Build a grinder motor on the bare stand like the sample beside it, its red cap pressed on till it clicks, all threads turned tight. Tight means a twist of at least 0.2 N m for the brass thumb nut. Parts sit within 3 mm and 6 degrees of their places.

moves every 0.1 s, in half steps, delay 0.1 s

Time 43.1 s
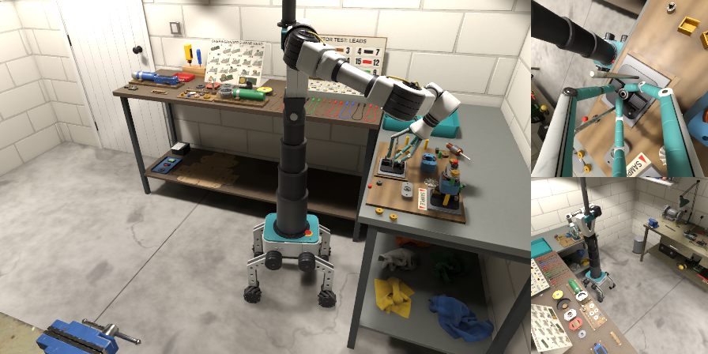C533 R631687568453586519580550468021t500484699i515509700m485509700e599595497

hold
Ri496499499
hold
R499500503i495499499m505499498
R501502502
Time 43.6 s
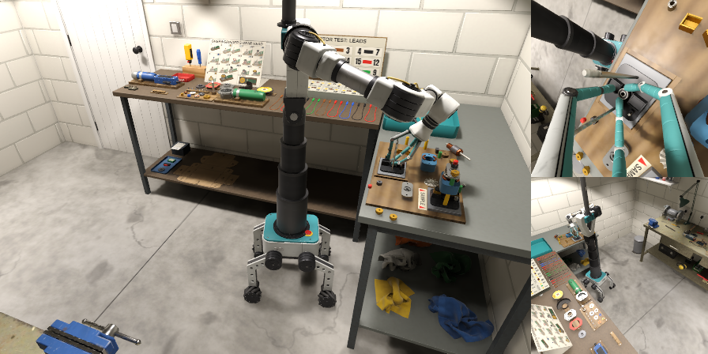C533 R631688568453587519580550468021t500484699i515508700m485509700e599595497

R503504501
Rm505499499
hold
Ri494499499
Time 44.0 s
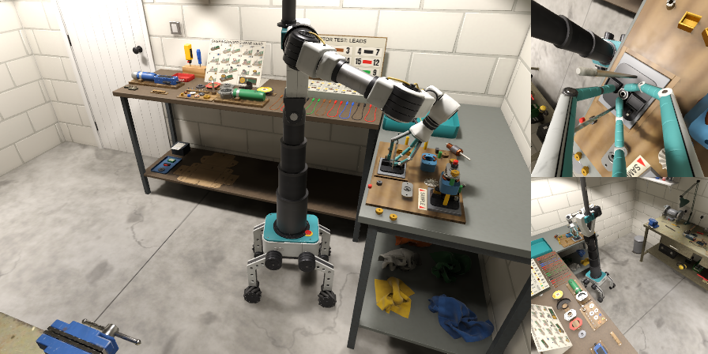C533 R632688567453586519580550468021t500484699i515508700m485508699e599596497

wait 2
R498498504m506499499
R496500505
R496502505i494499498
R497502502
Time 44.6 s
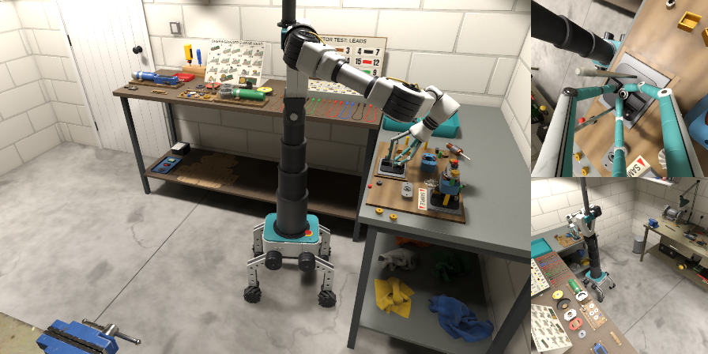C533 R631689568453587519580550468021t500484699i515508700m485508700e599596498

hold
R498500501
Rm507499498
hold
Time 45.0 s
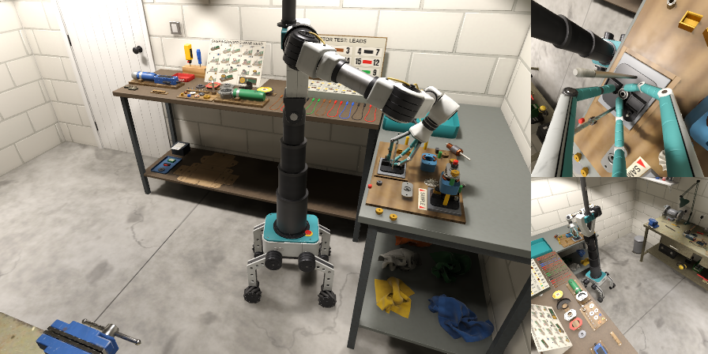C533 R631689568453587519580550468020t500484699i515508700m485508700e599596498

Ri493499498
hold
Rt500494500i499502498m502502498
R497496502t500493500i500503498m500503498
Rt500495500i501503498m499503498
R499494503i501503499m499503499
R503490501502500503500i502502500m498502500
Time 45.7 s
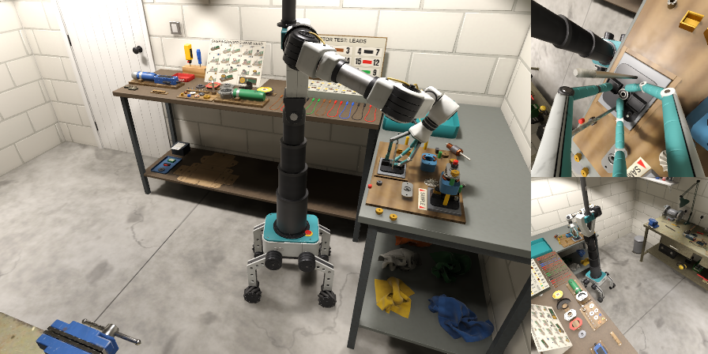C533 R631689568453587519580550468028t500477699i516511698m484511698e599596497

R507486500506500513500i502501501m497500501
R509484499506500517500i503500501
Ri502499501m498499501
Rm499500501
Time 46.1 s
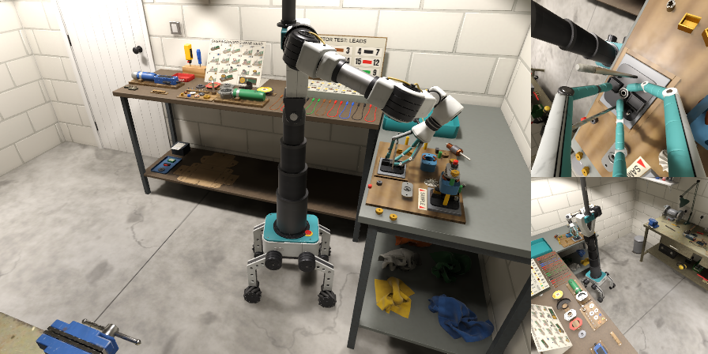C533 R632687567449583521577555469031t500477699i518512698m481512699e600596499

hold
hold
hold
Rt500502500i499499500m502498500
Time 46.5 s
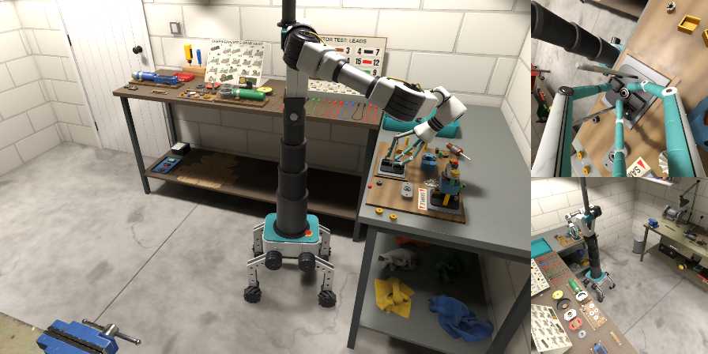C533 R632687567447582521576557469033t500477699i520511699m480512700e601596500

Rt500508500i494496500m507496500
Rt500511500i491495500m510494500
Rt500503499i496498499m504498498
Rt500507497i490495497m510494496
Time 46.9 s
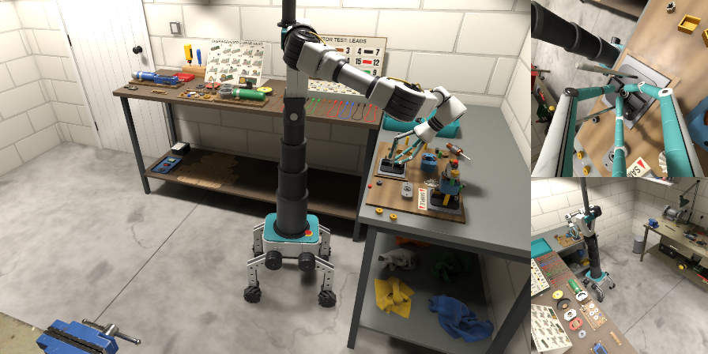C533 R632687567447582521576557469014t500487699i512507699m489507699e601596500

Rt500502500i498499500m502499500
Rt500502500i498499500m502499500
Rt500505499i494496498m506496498
Rt500498501i502501501m499501501
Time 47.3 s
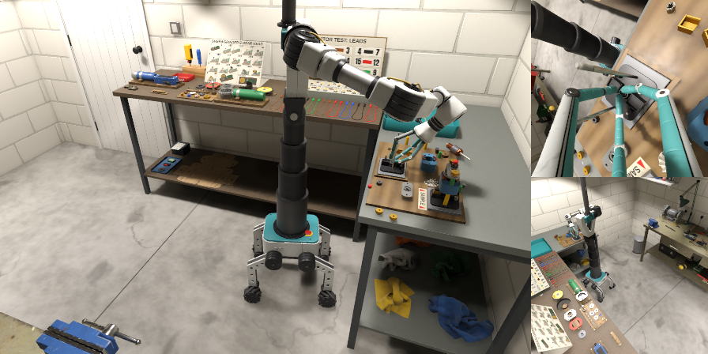C533 R632687567447582521576557469005t500490698i508505697m493504697e601596500

Rt500502499i496498499m504498499
R498498501t500497502i504502503m496503503
R498504501t500502500i497498500m502499500
R498508501t500507498i492495497m508495497
R498512501t500499501i502501501m497501501
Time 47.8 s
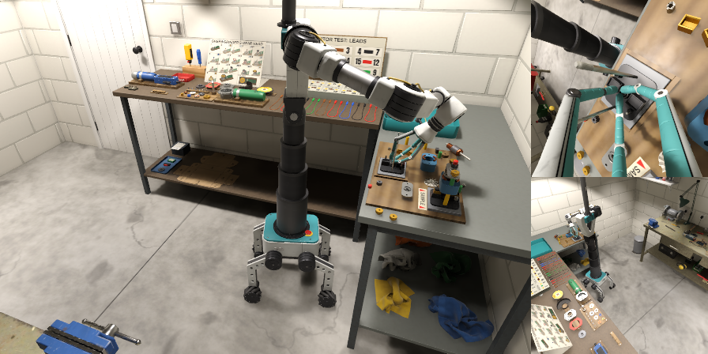C533 R632687567447582521576557469000t500492698i506503698m495503698e601597500

R499512503
R499512503
R499516503t500499500i504504501m496504501
R499518503i505506502m495505502
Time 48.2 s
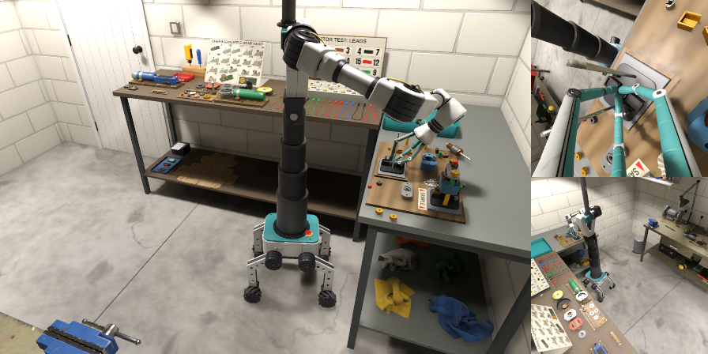C533 R633689567447582521576557469003t500489700i506500697m494500697e601598501

R500520500i506508503m495508503
R500518500i507510504m494510504
R498520501i508511505m494512504
R498520501i509514505m493514505
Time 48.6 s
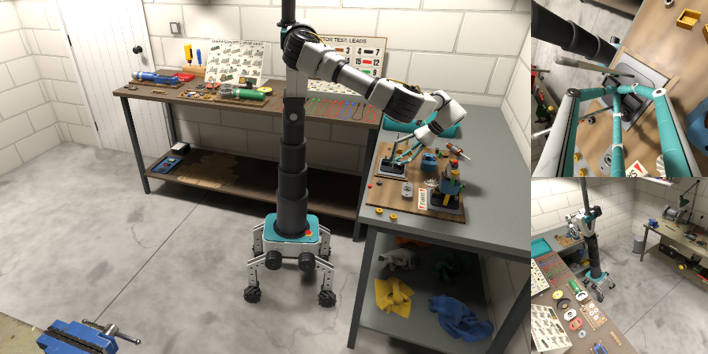C533 R633690567447582522576558470004t500488699i506498696m493498697e601599502

Ri510515506m493515505
Ri511517507m492517506
Ri512519507m491519506
Ri513520507m491520506
Rt500502500i514522508m490522507
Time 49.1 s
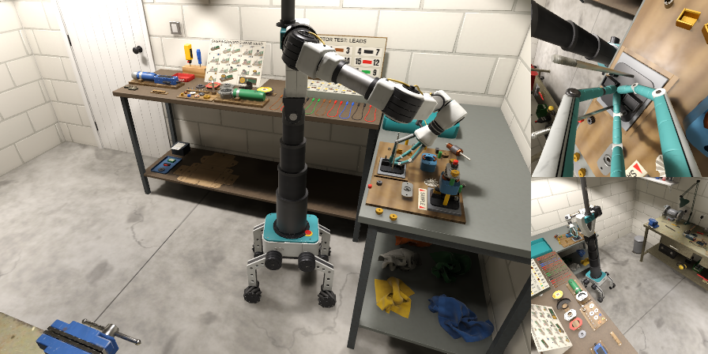C533 R633690567446582522576558470004t500488700i505498696m493498697e602599502

R496506501t500495500i521527507m484527506
R496486501t500488500i528532506m477532506
R497456499t500486500i534534505m472535505e495470482
R499422498t500492500i533531504m471532504
R498390501t500498500i500498499m488509500
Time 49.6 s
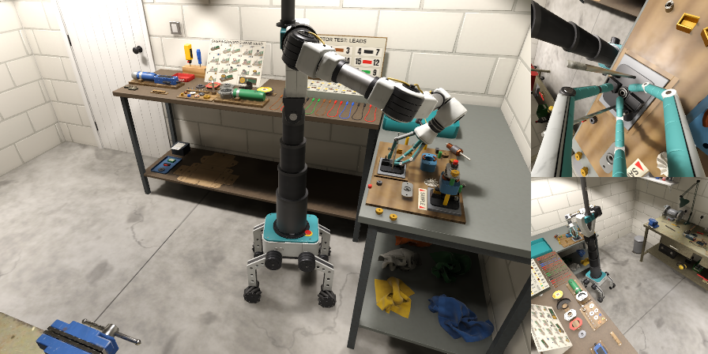C533 R633686567447582521576558469060t500475700i533530702m472528702e601595500

R497370502i487483498m508485498
R498366504503494498500i485481498m513480498
R501368509507486493500i492489498m511485498
R508374516516466485500e501446490
